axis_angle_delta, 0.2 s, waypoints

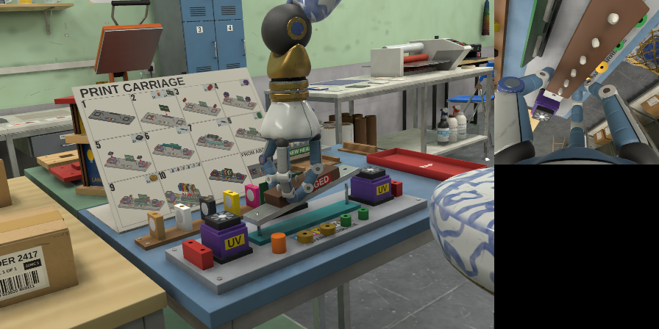R 376 232 68, -1 3 -100, -100 -1 1, 22, tips 0 -45 146, 3 5 145, -6 5 145. Base. Camera -181 703 304, 80 -55 -24, -59 -81 -8

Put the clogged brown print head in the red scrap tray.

position: 0.0 -0.1 1.0; rotation: -0.93 -0.32 -0.19 1.7; gripper: 3.8; thumb: 0.0 4.0 -1.6; index: -3.7 -2.4 -4.6; middle: 3.8 -2.3 -4.4
base: 0.0 0.0 0.0
